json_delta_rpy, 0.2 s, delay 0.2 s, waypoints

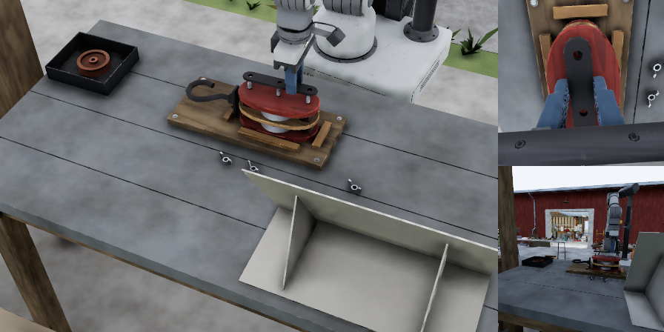R 434 64 967, 0 0 -100, 99 17 0, 25. Base. Camera 1413 615 1932, -56 -39 -73, -53 84 -4

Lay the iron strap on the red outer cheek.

{"arm": {"position": {"x": 2.6, "y": -2.5, "z": -5.3}, "rotation": {"roll": -0.3, "pitch": -0.3, "yaw": -0.2}, "grip": 0.12}, "base": {"forward": -0.5, "left": 0.0, "turn_left": 0.0}}
